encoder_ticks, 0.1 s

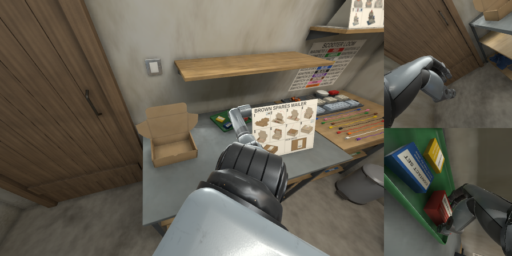R joints -8 45 48 54 21 -35 -36, 191 -924 833, -31 -56 -77, 87 -50 1, 54, tips 17 5 124, 26 74 125, 6 77 125, -13 40 67. L joints -28 84 12 134 82 -35 -6, 456 291 958, 13 -11 -99, -77 62 -17, 30, tips 17 -23 124, 26 -70 124, 6 -70 125, -13 -40 66. Torso joints 671. Base. Head -59 42. Camera 94 -72 1432, 39 -63 -67, -85 -52 0
1952,2559,2593,2662,2286,1651,1643,54,17,5,124,26,74,125,6,77,125,-13,40,67,1729,3007,2181,3578,2981,1648,1978,30,17,-23,124,26,-70,124,6,-70,125,-13,-40,66,671,0,0,2048,1382,2528

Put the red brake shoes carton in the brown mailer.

1928,2567,2608,2728,2294,1586,1653,36,18,21,124,26,69,124,6,71,124,-13,40,64,1730,3007,2180,3576,2983,1648,1976,30,17,-23,124,26,-69,124,6,-70,125,-13,-40,66,671,0,0,2048,1383,2528
